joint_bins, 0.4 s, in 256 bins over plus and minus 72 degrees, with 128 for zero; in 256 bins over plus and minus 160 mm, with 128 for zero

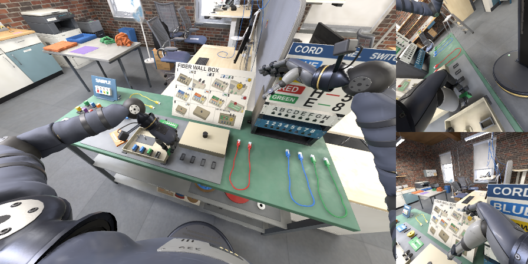R joints 57 44 -31 108 -107 58 -131, 586 -114 333, 12 75 -65, 95 11 30, 96, tips 15 -12 123, 21 106 124, 4 106 125, -13 107 122, -28 104 102. L joints 53 65 -61 115 104 -68 -55, 408 204 75, 1 -1 -100, 9 100 -1, 0, tips 15 -36 124, 17 -55 126, 7 -44 63, -10 -42 56, -22 -42 51. Torso joints 703. Base. Camera 126 16 562, 64 14 -76, 21 -98 0

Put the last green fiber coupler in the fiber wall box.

128 128 128 128 128 128 128 255 128 128 128 128 128 128 128 128 128 128 128 128 128 128 128 122 140 131 122 137 126 109 2 128 128 128 128 128 128 128 128 128 128 128 128 128 128 128 128 128 128 128
